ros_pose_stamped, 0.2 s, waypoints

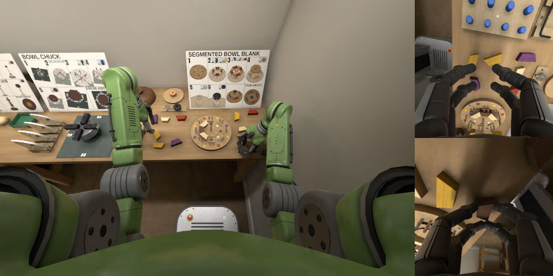R 430 -176 30, -11 36 -93, -92 -40 -4, 19, tips 18 -15 147, 18 20 147, -18 6 143, -18 -5 144. L 483 265 135, 0 0 -100, 99 16 0, 26, tips 18 21 146, 18 -21 146, -18 -20 146, -18 21 147. Base. Head 0 60. Camera 99 0 708, 49 0 -87, 0 -100 0
right_pose: {position: {x: 0.4298, y: -0.1762, z: 0.0296}, orientation: {x: -0.824, y: 0.534, z: 0.147, w: 0.121}}
right_gripper: {position: 0.0190}
right_thumb: {thumb_x: 0.0183, thumb_y: -0.0148, thumb_z: 0.1470}
right_index: {index_x: 0.0184, index_y: 0.0202, index_z: 0.1469}
right_middle: {middle_x: -0.0184, middle_y: 0.0061, middle_z: 0.1434}
right_ring: {ring_x: -0.0184, ring_y: -0.0054, ring_z: 0.1435}
left_pose: {position: {x: 0.4829, y: 0.2653, z: 0.1352}, orientation: {x: 0.650, y: 0.760, z: 0.001, w: 0.002}}
left_gripper: {position: 0.0261}
left_thumb: {thumb_x: 0.0183, thumb_y: 0.0212, thumb_z: 0.1464}
left_index: {index_x: 0.0184, index_y: -0.0210, index_z: 0.1462}
left_middle: {middle_x: -0.0184, middle_y: -0.0204, middle_z: 0.1461}
left_ring: {ring_x: -0.0184, ring_y: 0.0209, ring_z: 0.1466}
base: {forward: 0.0000, left: 0.0000, turn_left: 0.000}
head: {pan: 0.000, tilt: 1.052}

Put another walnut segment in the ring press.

right_pose: {position: {x: 0.4330, y: -0.1671, z: 0.0542}, orientation: {x: -0.821, y: 0.538, z: 0.147, w: 0.122}}
right_gripper: {position: 0.0041}
right_thumb: {thumb_x: 0.0184, thumb_y: -0.0001, thumb_z: 0.1407}
right_index: {index_x: 0.0184, index_y: -0.0016, index_z: 0.1389}
right_middle: {middle_x: -0.0184, middle_y: -0.0038, middle_z: 0.1385}
right_ring: {ring_x: -0.0184, ring_y: 0.0043, ring_z: 0.1387}
left_pose: {position: {x: 0.4828, y: 0.2654, z: 0.1352}, orientation: {x: 0.650, y: 0.760, z: 0.000, w: 0.002}}
left_index: {index_x: 0.0184, index_y: -0.0215, index_z: 0.1463}
left_middle: {middle_x: -0.0184, middle_y: -0.0201, middle_z: 0.1460}
left_ring: {ring_x: -0.0184, ring_y: 0.0215, ring_z: 0.1461}
base: {forward: 0.0000, left: 0.0002, turn_left: 0.000}
